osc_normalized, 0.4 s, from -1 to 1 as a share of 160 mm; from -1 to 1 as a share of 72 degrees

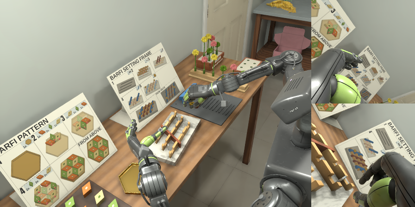R 501 -254 109, 47 -4 -88, 80 44 41, 6, tips 15 32 124, 15 62 126, 6 44 74, -10 40 66, -22 40 59. L 483 131 292, 8 -99 11, -99 -7 9, 96, tips 15 12 123, 21 -106 124, 4 -106 125, -13 -107 122, -28 -104 102. Base. Camera 68 756 932, 42 -69 -59, -88 -48 -7

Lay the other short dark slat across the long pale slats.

[-0.002, -0.278, -0.004, 0.021, 0.008, -0.115, 0.86, 0.000, 0.000, 0.000, 0.000, 0.000, 0.000, 0.000, 0.000, 0.000, 0.000, 0.000, 0.000, 0.000, 0.000, 0.000, -0.002, -0.003, 0.001, 0.000, 0.000, 0.000, -1.00, 0.000, 0.000, 0.000, 0.000, 0.000, 0.000, 0.000, 0.000, 0.000, 0.000, 0.000, 0.000, 0.000, 0.000, 0.000, 0.000, 0.000, 0.000]
